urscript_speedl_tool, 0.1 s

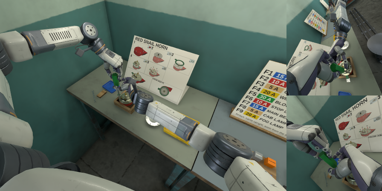R -134 482 517, -88 31 36, 38 0 93, 23, tips 15 21 125, 15 73 126, 6 44 74, -10 40 66, -22 39 59. L -138 440 520, -1 100 0, -97 -1 26, 12, tips 15 -26 124, 15 -62 126, 7 -45 62, -10 -42 56, -22 -42 51. Base. Head 24 48. Camera 646, 0 74 67, 100 0 0

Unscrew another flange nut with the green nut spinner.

speedl(in_tool([0.000, 0.000, 0.000, 0.00, 0.00, 0.00]), a=5) # right
rq_move(194) # right
set_thumb([0.000, 0.000, 0.000]) # right
set_index([0.000, 0.000, 0.000]) # right
set_middle([0.000, 0.000, 0.000]) # right
set_ring([0.000, 0.000, 0.000]) # right
set_little([0.000, 0.000, 0.000]) # right
speedl(in_tool([-0.004, 0.001, 0.001, 0.01, 0.00, -1.71]), a=5) # left
rq_move(255) # left
set_thumb([0.000, 0.000, 0.000]) # left
set_index([0.000, 0.000, 0.000]) # left
set_middle([0.000, 0.000, 0.000]) # left
set_ring([0.000, 0.000, 0.000]) # left
set_little([0.000, 0.000, 0.000]) # left
set_base([0.000, 0.000, 0.00])
set_head([0.00, 0.00])
